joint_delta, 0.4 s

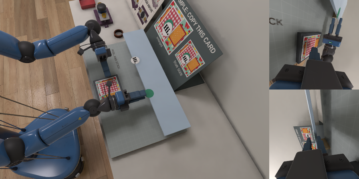R joints -14 10 85 -51 -18 140, 712 -114 955, 99 0 -10, -10 -1 -99, 22. L joints 2 25 79 59 -97 12, 591 45 946, 3 -85 -53, 2 -53 85, 0. Torso joints 672. Base. Camera 561 -385 1630, 17 41 -90, 95 -32 3

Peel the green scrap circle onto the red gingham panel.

R502510487505502500500 B500500500
